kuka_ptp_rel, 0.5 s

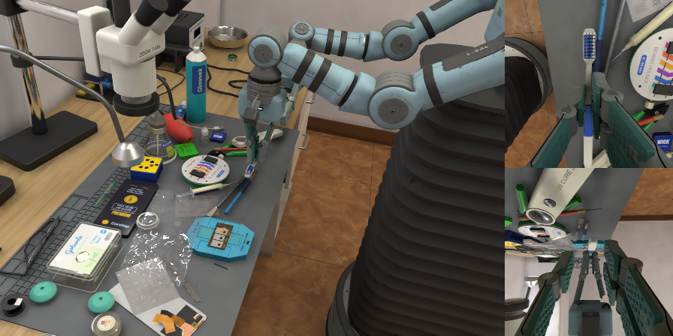R joints 42 -8 48 54 -83 -85, 505 50 95, 4 86 -50, -100 5 0, 33. L joints 47 -1 62 -1 -110 -92, 509 203 77, 0 0 -100, 100 -5 0, 6. Torso joints 316. Camera 366 944 594, 16 -79 -59, -96 -25 8

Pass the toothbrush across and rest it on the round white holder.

R: PTP_REL {A1 0.35, A2 -0.42, A3 -1.05, A4 -0.20, A5 0.63, A6 -0.37}
L: PTP_REL {A1 0.87, A2 -0.66, A3 -1.38, A4 -0.54, A5 0.45, A6 -0.01}
L: GRIP(0.1)
